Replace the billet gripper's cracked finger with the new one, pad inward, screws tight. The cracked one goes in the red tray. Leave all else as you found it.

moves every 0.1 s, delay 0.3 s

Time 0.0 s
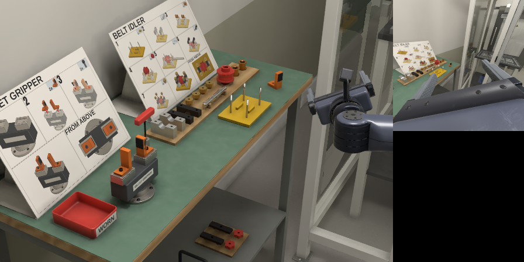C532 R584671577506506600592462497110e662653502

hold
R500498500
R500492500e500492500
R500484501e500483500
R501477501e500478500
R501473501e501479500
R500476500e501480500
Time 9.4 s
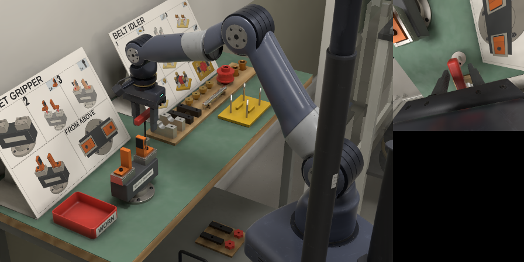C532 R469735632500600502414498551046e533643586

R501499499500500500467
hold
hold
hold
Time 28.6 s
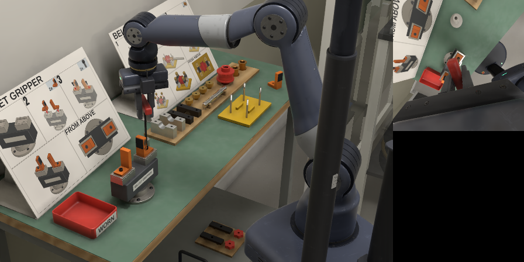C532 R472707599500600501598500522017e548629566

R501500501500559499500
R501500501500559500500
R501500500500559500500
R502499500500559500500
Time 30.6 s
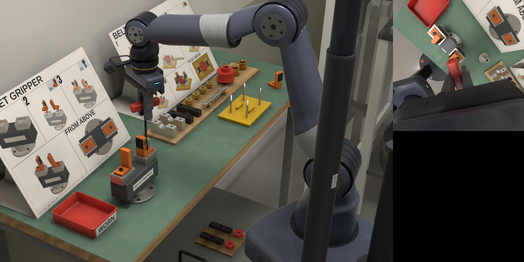C532 R472707599498600499464500593017e548628567

R502503500500478500500
R501501501500455500500
R501500501500445500500
R501500501500443500500
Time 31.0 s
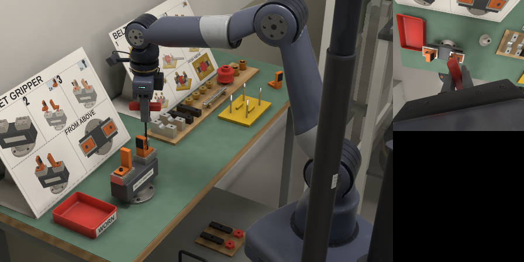C532 R472709599498600500503500600017e548628567

R501500500500443501500
R501500500500443501500
R501500500500443500500
R501500500500443500500
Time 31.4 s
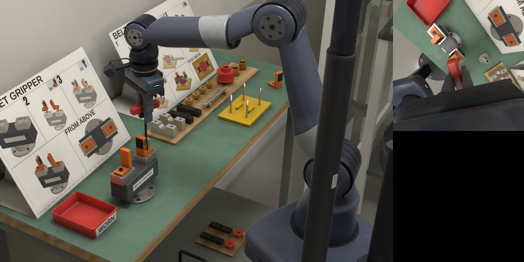C532 R472709600499600499426500567017e547629567

R501500500500443500500
R501500500500443500500
R501500500500443500500
R501500500500443500500
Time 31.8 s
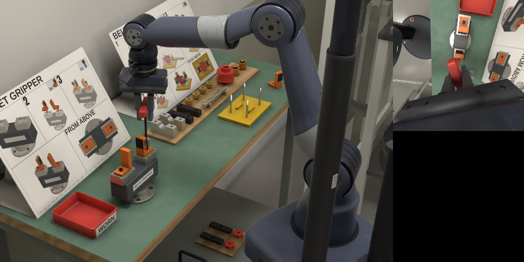C532 R472709600500600499400500499017e547629568

R501500500500443500500
R501500500500443500500
R502500500500442500500
R502500500500442500500
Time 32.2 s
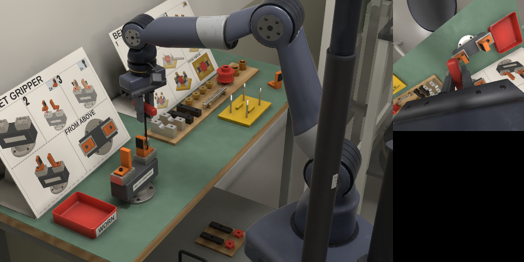C532 R472709599501600499435500424017e546629567

R502500500500442500500
R501500500500443500500
R502500500500444500500
R502500500500447500500
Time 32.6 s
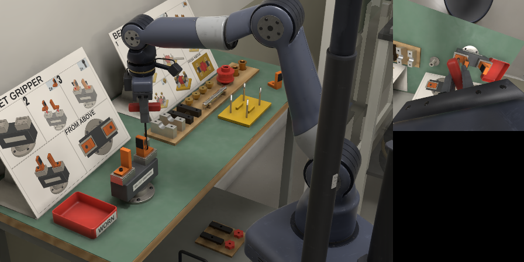C532 R472709599501600501527500404017e546629567

R502500500500467500500
R501500501500488500500
hold
hold
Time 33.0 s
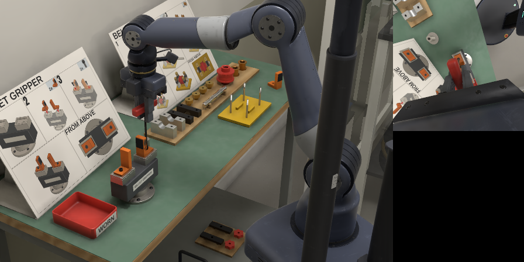C532 R472709599501600501587500450017e547629567

R501496500
R501493500500504500500
R501492500500524500500
R501496501500545500500
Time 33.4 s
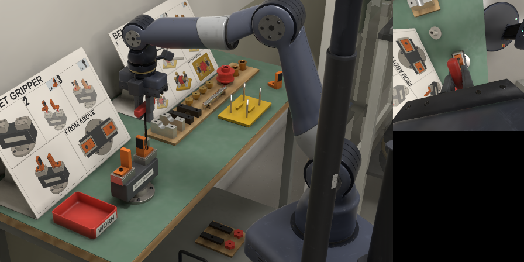C532 R472709599501600501589500455017e547629567

R501499501500555500500
R501500500500557500500
R501499500500556500500
R502499500500557500500
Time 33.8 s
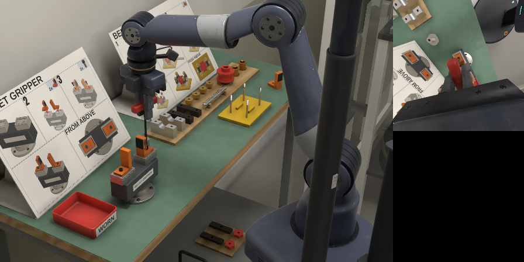C532 R472707599501600501568500427017e547629567

R502499500500558500500
R501500500500557500500
R501500501500557500500
R502499501500557500500
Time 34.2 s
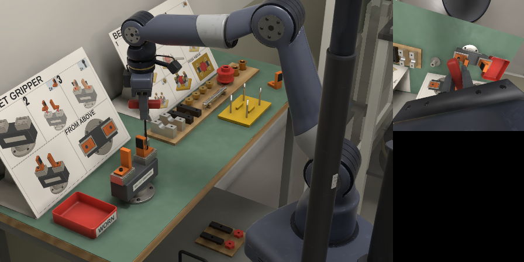C532 R472707599501600500489500401017e547629567

R502499500500558500500
R502499500500557500500
R502500500500557500500
R502499500500557500500
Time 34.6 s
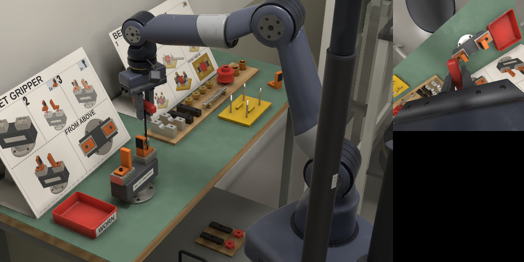C532 R472707600501600499412500452017e547629567

R501499500500557500500
R501499500500557500500
R501499500500557500500
R502499500500557500500
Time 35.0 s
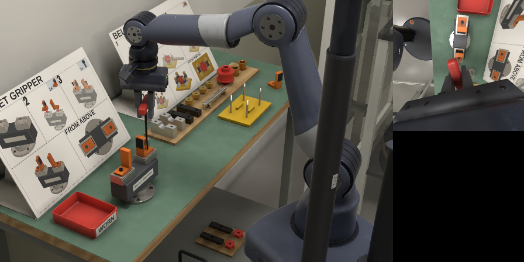C532 R472707600500600499406500535017e548629567

R502500500500558500500
R501500499500554500500
R501502499500534500500
R502505500501508500500
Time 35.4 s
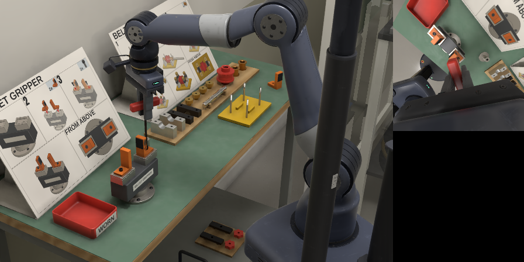C532 R472707600499600499465500594017e548628567

R502504501500478500500
R501501501500455500500
R501500501500445500500
R501500500500442500500
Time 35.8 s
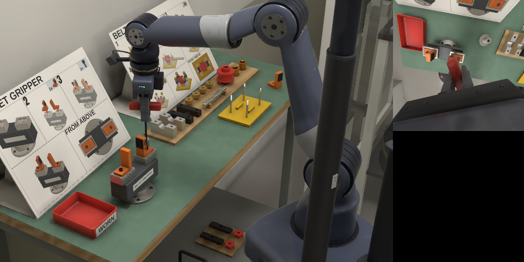C532 R472708599498600500503500600017e548628567

R501500500500442500500
R501500500500442500500
R501500500500442500500
R501500500500443501500
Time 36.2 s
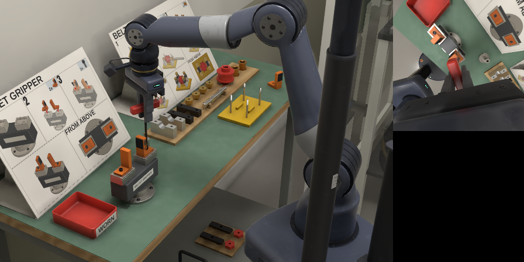C532 R472709600499600499434500575017e547629567

R501500500500444500500
R501500500500443500500
R501500500500442500500
R501500500500442500500
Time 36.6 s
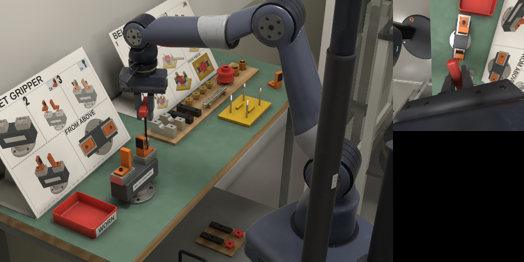C532 R472709599500600499401500489017e547629567

R501500500500443500500
R501500500499443500500
R501500500500443500500
R502500500500443500500
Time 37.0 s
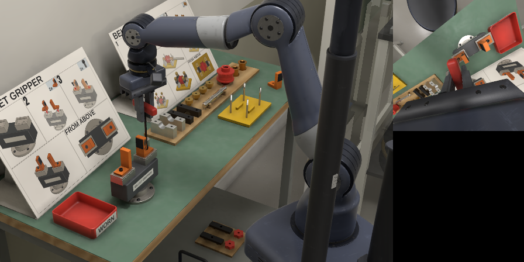C532 R472709599501600499436500423017e546629567

R502500500500443501500
R502500500500443500500
R501500500500442500500
R501500500500446500500
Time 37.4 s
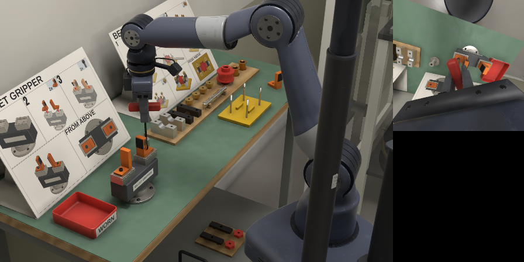C532 R472708599501600500526500403017e546629567

R502500500500467500500
R502500500500488500500
hold
hold
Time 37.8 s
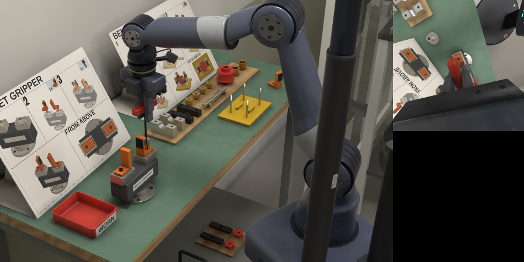C532 R472708599501600501584500446017e547629567

R501496500
R501493500500504500500
R501493500500524500500
R501496501500546500500
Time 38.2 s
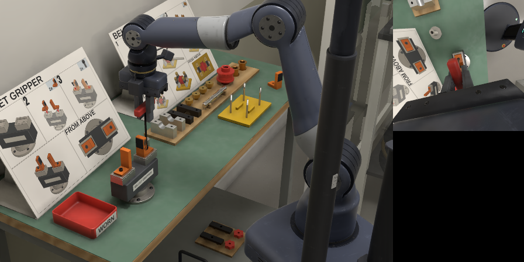C532 R472708599501600501589500455017e547629567

R501498501500555500500
R501499500500557500500
R501500500500557500500
R501500501500557500500
